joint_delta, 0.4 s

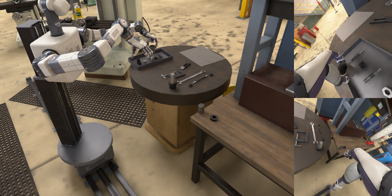R joints 106 17 -85 100 -110 92 -98, 540 27 349, 0 0 -100, 100 0 0, 96, tips 15 -12 123, 21 106 124, 4 106 125, -13 107 122, -28 104 102. L joints -3 68 16 84 54 -65 21, 488 662 137, 0 0 -100, -87 -50 0, 43, tips 15 -17 124, 24 -75 125, 6 -76 125, -10 -43 56, -22 -42 51. Torso joints 588. Base. Camera 830 -1143 937, -18 78 -59, 98 18 -6

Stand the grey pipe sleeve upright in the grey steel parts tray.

R500501500501500500500500 L498467474481472542496485t502489498i499505500m500505499r500500500l500500500 B500500500
